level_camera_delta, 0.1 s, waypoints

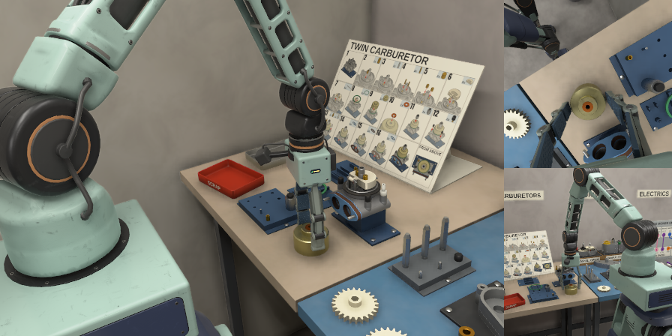R 63 569 825, 0 100 -1, -21 1 98, 77. Base. Camera 610, -4 46 89, 100 9 0

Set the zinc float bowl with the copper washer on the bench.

R500500500500499501502 B500500500
